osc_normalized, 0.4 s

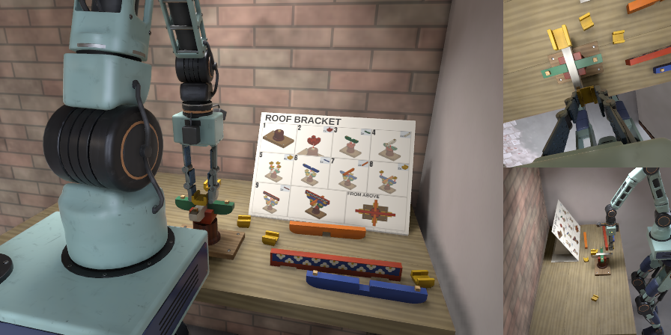R 364 9 178, -1 -1 -100, -1 -100 1, 35. Base. Camera -363 -284 524, 91 22 -35, 24 -97 0

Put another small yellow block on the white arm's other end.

[0.037, 0.124, -0.038, 0.005, -0.003, 0.007, 0.60, 0.000, 0.000, 0.000]
